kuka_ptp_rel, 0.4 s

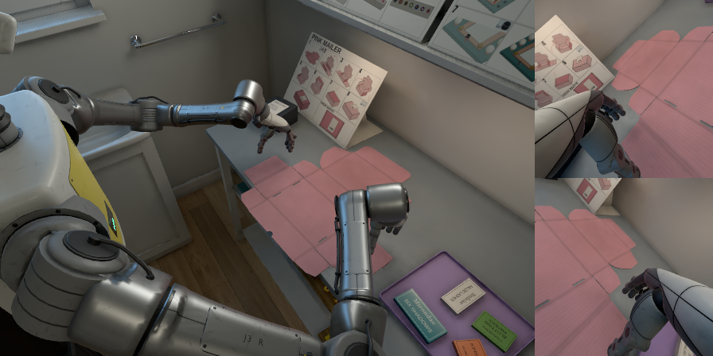R joints 44 47 -52 97 49 -68 35, 683 -226 873, -18 -5 -98, 93 32 -19, 90, tips 10 -2 134, 25 105 135, 6 105 135, -11 105 131. L joints 34 41 -39 104 38 -80 38, 651 232 874, -18 3 -98, -96 19 18, 91, tips 10 3 134, 25 -104 135, 6 -104 135, -11 -105 131. Torso joints 773. Base. Camera 212 -546 1637, 32 63 -71, 86 -51 -7

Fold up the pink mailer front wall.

R: PTP_REL {A1 -1.11, A2 -0.87, A3 -0.29, A4 -1.63, A5 -1.07, A6 1.53, A7 -0.77}
L: PTP_REL {A1 -0.87, A2 -0.95, A3 -0.82, A4 -1.68, A5 -1.39, A6 1.85, A7 -0.35}
L: GRIP(90.8)
